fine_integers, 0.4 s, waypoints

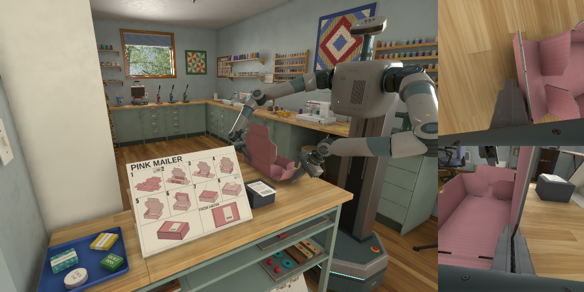R 616 -238 53, 7 95 -31, 100 -7 0, 2. L 561 54 23, 17 -54 -82, -6 -84 54, 0. Base. Camera 1345 822 544, -41 -86 -30, -90 44 -1
61641,-23832,5337,-14981,-13923,-10840,244,56056,5421,2327,25575,-168,2413,0,0,0,0

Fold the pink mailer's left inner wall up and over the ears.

61696,-23258,4828,-15670,-14536,-10277,28,56015,3475,5394,25332,-114,2419,0,5,-5,1
